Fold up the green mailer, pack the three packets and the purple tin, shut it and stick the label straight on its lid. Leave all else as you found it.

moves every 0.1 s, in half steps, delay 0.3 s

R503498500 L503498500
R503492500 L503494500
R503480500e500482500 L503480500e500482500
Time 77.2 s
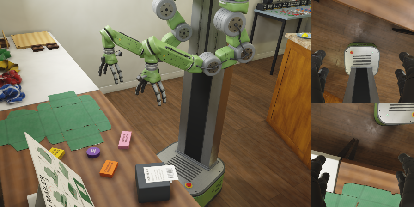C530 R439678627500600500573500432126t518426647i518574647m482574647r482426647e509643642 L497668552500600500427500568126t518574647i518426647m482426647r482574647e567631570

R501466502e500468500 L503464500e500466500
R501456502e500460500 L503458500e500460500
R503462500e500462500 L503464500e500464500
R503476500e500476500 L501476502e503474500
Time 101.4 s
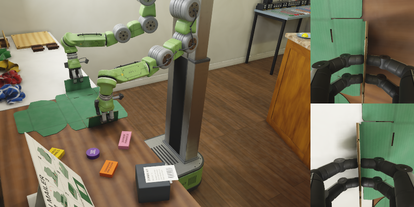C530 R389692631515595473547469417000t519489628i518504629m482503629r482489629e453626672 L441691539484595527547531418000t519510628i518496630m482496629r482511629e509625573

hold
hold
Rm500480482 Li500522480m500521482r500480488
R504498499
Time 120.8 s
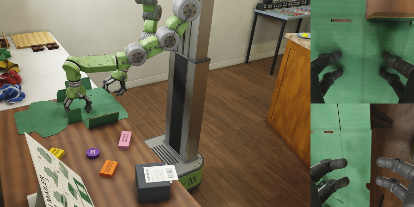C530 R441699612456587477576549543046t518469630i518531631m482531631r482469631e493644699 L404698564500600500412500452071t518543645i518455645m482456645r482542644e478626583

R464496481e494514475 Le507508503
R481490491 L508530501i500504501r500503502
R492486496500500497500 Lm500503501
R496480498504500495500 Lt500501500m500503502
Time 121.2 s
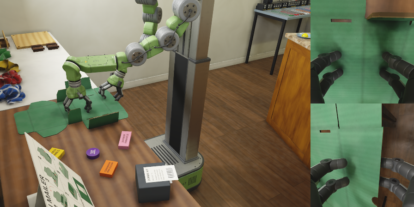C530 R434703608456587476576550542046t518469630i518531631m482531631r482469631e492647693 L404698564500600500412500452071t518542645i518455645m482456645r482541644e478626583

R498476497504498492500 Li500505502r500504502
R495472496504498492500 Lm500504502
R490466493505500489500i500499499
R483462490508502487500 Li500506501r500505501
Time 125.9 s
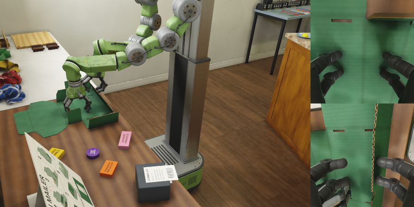C530 R420686601477596487584527547045t518470630i518531632m482531631r482470631e478641670 L404698564500600500413500451071t518543645i518456645m482457645r482542645e477625583

R536488588509518479500t500499500i500499500m500501500r500499500 L510484503m500501501e516514506
R530500597510524476500t500497501i500502501e529486541 L534472510500498500500i500502500e541530512
R532506600510524476500m500504502r500496502e532488538 L567468521i500496499m500499499r500498499e568544520
R535518596508522477500e518494519 L593482529i500494499m500499499r500496498e584546524
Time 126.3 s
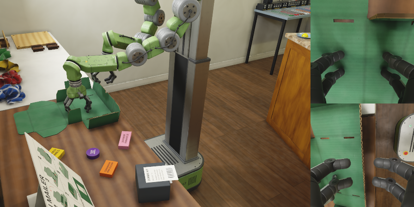C530 R429680613482598489588521543034t518475629i518525629m482524629r482476629e484640678 L405698565500600500413500452066t518543645i518462646m482458646r482546646e478626583

R529536585508520480500 L595496530r500496498
R514566554506512488500e523510515 L572524522
R495588524e508518504 L544546513r500499500e524520505
R464568501 L518550504e515512504
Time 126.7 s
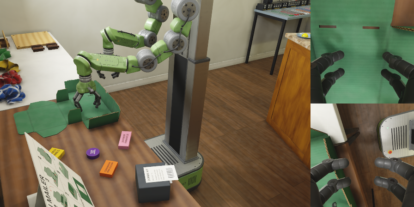C530 R436683635499600497596502527040t518472630i518528630m482528631r482472631e493638688 L421693570499600500413499451069t518543645i518458645m482458645r482544645e497637588

R443536489e485512486 L506542501e507510503
R442514485e459508468 L507540503e506508501
R449506480e476506480 Le507512503
R452502475e462504471 Li500503502e510514503
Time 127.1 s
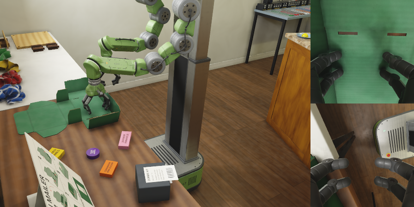C530 R430697637501600498597500525040t518472630i518528630m482528631r482472631e490641685 L426698571499600500413500451072t518543645i518455644m482455644r482541644e501640589

R456502470 Lm500503502r500502502
R459500463499500498500 Li500504502
R462502458496500498500t500501500 Lm500504502r500503502
R473500453493500497500 Li500505502m500504502
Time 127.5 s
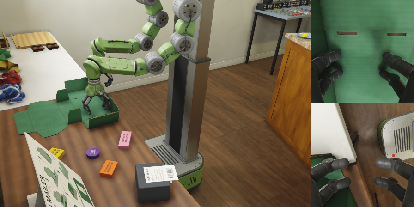C530 R421697633501600498597500525040t518472630i518528630m482528631r482472631e481642679 L426699571500600500413500451072t518543645i518455644m482455644r482542644e501639589

R487502451492500496500t500502500i500498500m500498500r500502500
R497502455492500496500t500503500i500497499m500496499r500503499 Li500505502m500504502r500504502
R505502459494500495500t500505498i500493497m500492497r500507497 Lm500505502
R511502467t500509496i500486494m500486494r500514494 Lt500500501i500506503
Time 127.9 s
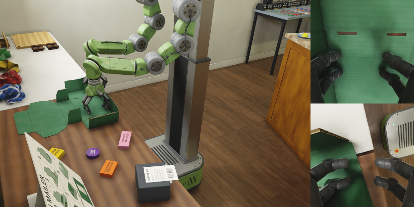C530 R416697624503600494597498525039t518473630i518528630m482528631r482473630e474641673 L426698571500600500413500451072t518543645i518455644m482455645r482542644e501639589

R513502473t500509496i500486494m500486494r500514494 Lm500505502
R512500476498500501500t500510497i500486494m500483492r500516493 Lr500505502
R512500479t500505498i500492497m500488494r500510495 Lt500499500i500506502r500505502
R510500483t500503499i500496499r500506497 Lm500505501
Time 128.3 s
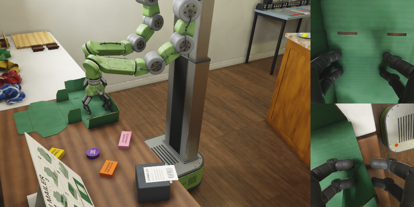C530 R418698617505600492597497525017t518482627i518515625m482518627r482484626e473641671 L426698571500600501413500451072t518543646i518456645m482456645r482542645e500639589

R507498485t500498501i500502502m500495497r500499501
R508500487t500507499i500494500m500487495r500508499 Li500506501m500505501
R509502491i500494500m500488496 Lr500505502
Rt500509498m500488497
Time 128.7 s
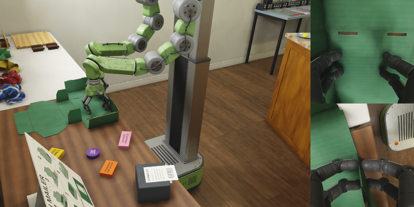C530 R421698615504599491597498526005t518487625i518508623m482513626r482490623e474641671 L426698571500600501413501451071t518543646i518456646m482456646r482542645e500639589

Rt500507498i500500502m500490497r500506499
R504506492t500504499i500503503m500494498r500503500 Li500507501
Rt500503499i500505503m500496498r500501500 Lr500506502
Rt500501499i500506503m500498499r500499501 Lm500505501
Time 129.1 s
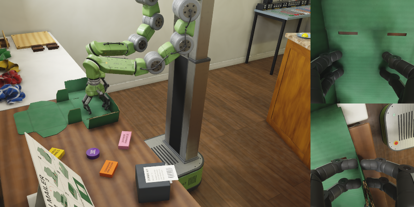C530 R422697614504599490597499526002t519487628i518505625m482513629r482491626e475641672 L427698571500600500413500451070t518543646i518456646m482457646r482542645e501639589

Rt500501500i500506502m500500501r500497502 Lm500505501
Rt500500501i500505502m500501501r500496502 Lm500505500
Rm500501501 Li500507500
Ri500503501 Lm500505500
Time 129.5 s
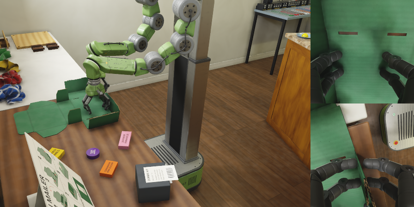C530 R423697614504599490597498526010t519485629i518511628m482514629r482489628e475641672 L427698571500600501413500451070t518543646i518457646m482457646r482543645e501639589

hold
Ri500499500m500499500r500501500 Li500507501
Rt500502499i500497499m500497499r500503499 Lr500506501
Rt500503499m500496498r500504498
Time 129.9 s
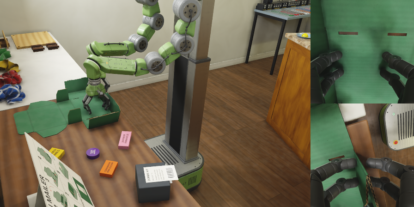C530 R423697613504599491597498526014t519485630i518515630m482516630r482486629e475641672 L427698571499600500413499451070t518543646i518457645m482457645r482543645e501640589

Ri500497499m500495498
Rt500504498m500495498r500503498 L506540501
Rt500504499r500502500
Rt500503499m500496499r500501501 Lt500501500i500507502
